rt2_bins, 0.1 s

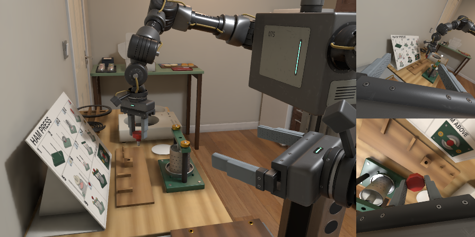R 566 -138 981, 1 0 -100, 66 -75 1, 41. L 496 419 1179, 45 -89 -7, -89 -45 9, 110. Camera 716 763 1364, -29 -89 -34, -95 30 2

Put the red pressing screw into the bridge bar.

0 120 133 134 128 127 157 179 128 128 128 128 128 128 0
